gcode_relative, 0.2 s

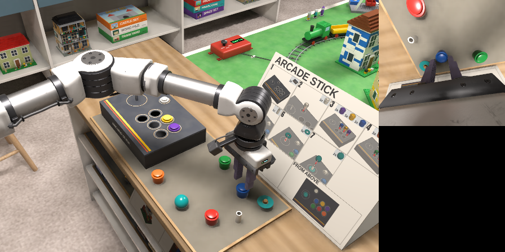R 783 -325 66, -1 -1 -100, 14 99 -1, 30. Camera 252 -716 773, 51 57 -64, 74 -67 0

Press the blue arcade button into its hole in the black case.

G91 G1 X0.6 Y-0.4 Z-9.5
